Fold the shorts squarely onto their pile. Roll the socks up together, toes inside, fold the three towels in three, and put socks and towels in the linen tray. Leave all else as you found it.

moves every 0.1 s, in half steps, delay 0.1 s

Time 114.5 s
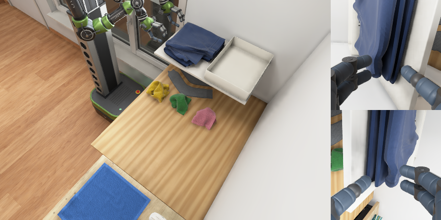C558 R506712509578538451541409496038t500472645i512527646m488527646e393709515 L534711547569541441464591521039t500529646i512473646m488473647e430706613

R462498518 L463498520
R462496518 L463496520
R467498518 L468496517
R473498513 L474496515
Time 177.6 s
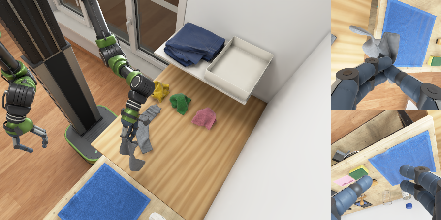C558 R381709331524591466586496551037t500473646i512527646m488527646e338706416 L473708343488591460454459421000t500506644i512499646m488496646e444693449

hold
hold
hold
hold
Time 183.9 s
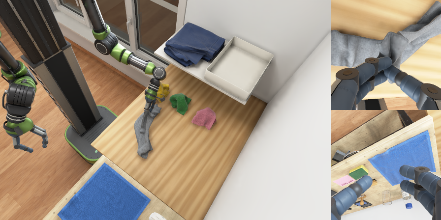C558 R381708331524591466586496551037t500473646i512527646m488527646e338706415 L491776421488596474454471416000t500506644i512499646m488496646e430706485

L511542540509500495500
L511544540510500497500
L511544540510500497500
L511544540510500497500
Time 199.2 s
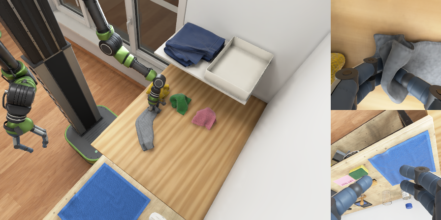C558 R381708331524591466586496551037t500473646i512527646m488527646e338706415 L499802440505599509447510416000t500515643i512498647m488497646e436704482

hold
hold
R498502501
R497506502e500508500 L498498501e495508503
R497512502e502514499 Le490516503
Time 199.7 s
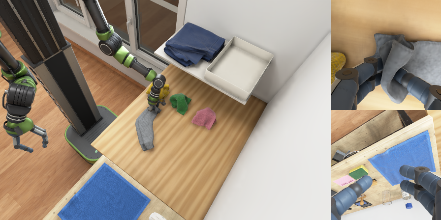C558 R381709331524591466586496551037t500473646i512527646m488527646e338706416 L499802440505599509447510416000t500515643i512498647m488497646e436705482

R498518501e501522497 Le487524505
R498524501e501526497 Le487528505
R498530501e502532499 Le485534506
R498534501e502536499 Le483540507
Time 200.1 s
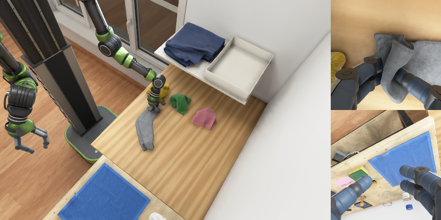C558 R381712331524591466586496551037t500473646i512527646m488527646e338710415 L499802440505599509447510416000t500515643i512498647m488497646e434709483

R498540501e502542499 L498498501e483546507
R498544501e502546499 Le482550508
R498548501e502550499 Le483552507
R498550501e500552500 Le483554507
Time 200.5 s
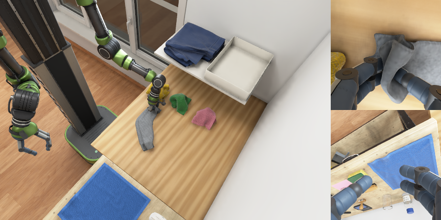C558 R381719331524591466586496551037t500473646i512527646m488527646e338718415 L499802440505599509447510416000t500515643i512498647m488497646e431717484

R498552501e500552500 L498498501e485556506
R498554501e498554501 Le487556505
R498556501e498554501 Le489556504
R498556501e498554501 Le490556503
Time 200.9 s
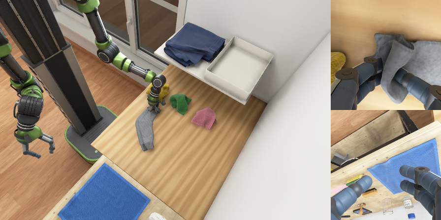C558 R381729331524591466586496551037t500473646i512527646m488527646e338726416 L499802440506599509447510416000t500515643i512498647m488497646e428726485

R498556501e498554501 Le493556504
R497554502e498554501 Le493554504
R497552502e500554500 Le495554503
R499550503e501554497 Le497554502
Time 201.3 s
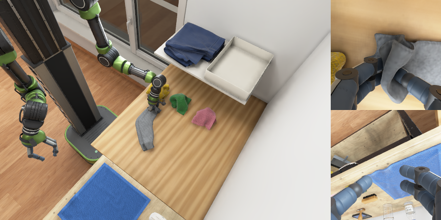C558 R381738331524591466586496551037t500473646i512527646m488527646e338735416 L499802440505599509447510416000t500515643i512498647m488497646e427736486

R499546503e503554496 Le498554501
R498542501e503550496 Le500550500
R498538501e503544496 L500500500e500542500
R498532501e502536499 Le500534500
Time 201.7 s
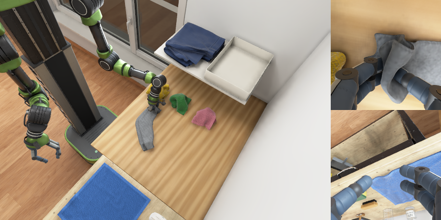C558 R381746331524591466586496551037t500473646i512527646m488527646e338744415 L499802440505599509447510416000t500515643i512498647m488497646e427744486

R498526501e500528500 Le500528500
R498520501e500522500 L498500501
R498516501e500516500
hold
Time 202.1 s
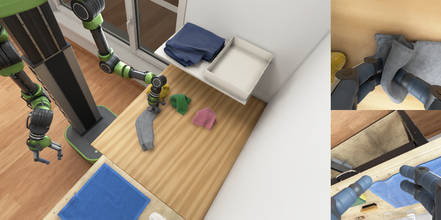C558 R381750331524591466586496551037t500473646i512527646m488527646e339748415 L499802440505599509447510416000t500515643i512498647m488497646e427748486

hold
hold
L497498499506500494500
L495496496513500490500
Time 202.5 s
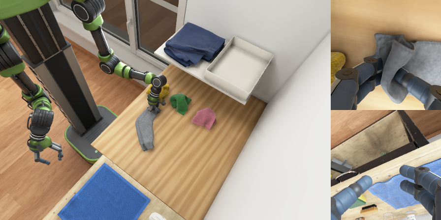C558 R381751331524591466586496551037t500473646i512527646m488527646e338748415 L499802440505599509447510416000t500515643i512498647m488497646e427749486

L493492492523502485500
L490488490530502481500
L489486488533502477500
L489488488535502476500
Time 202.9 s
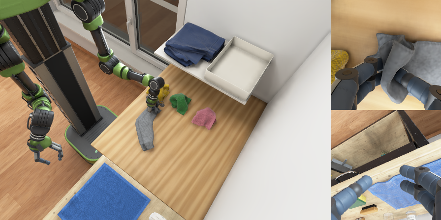C558 R381751331524591466586496551037t500473646i512527646m488527646e338748415 L498801439514597522448526419000t500515643i512498647m488497646e425749485

L488490486536500475500
L488490486536500475500
L488490484536500475500
L488490484536500475500
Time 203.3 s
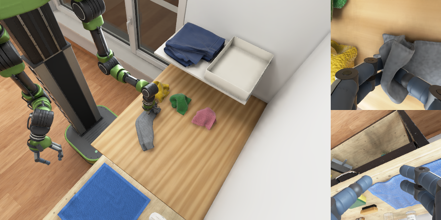C558 R381751331524591466586496551037t500473646i512527646m488527646e338748415 L497799437527587542453550427000t500514643i512498647m488497646e425749483

L488492484536500475500
L487494485536500475500
L487494485536500475500
L487496485536500475500
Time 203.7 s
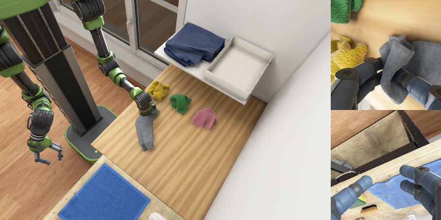C558 R381751331524591466586496551037t500473646i512527646m488527646e338748415 L495798435538571559461570440000t500514643i512497647m488497646e426748478

L487496485536500475500
L486498483536500475500
L486498483535500476500
L486500483535502476500
